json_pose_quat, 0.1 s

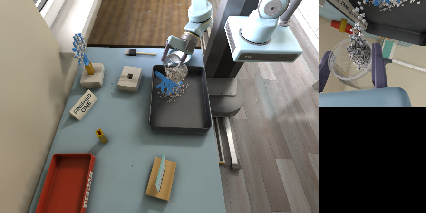R 378 -426 113, 67 -38 -64, 11 90 -42, 61. Base. Camera 865 -498 614, -51 0 -86, -2 100 1
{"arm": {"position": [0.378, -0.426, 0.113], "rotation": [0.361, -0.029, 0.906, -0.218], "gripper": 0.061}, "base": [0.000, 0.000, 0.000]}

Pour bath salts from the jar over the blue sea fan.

{"arm": {"position": [0.389, -0.438, 0.114], "rotation": [0.363, -0.029, 0.905, -0.220], "gripper": 0.052}}
